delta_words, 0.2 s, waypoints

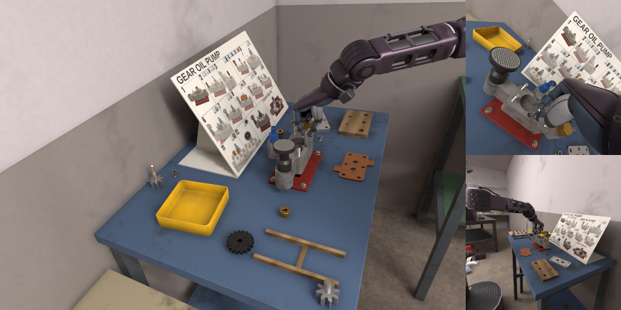R 140 403 652, -2 100 -2, -90 -1 43, 0, tips 13 30 104, 14 47 105, 6 37 57, -8 35 51, -18 33 47. Base. Camera 518, -6 57 82, 100 10 0

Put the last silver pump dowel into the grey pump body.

R down 6 tipaway 0t500503499i500496499m500500500r500500500l500500500 B500500500
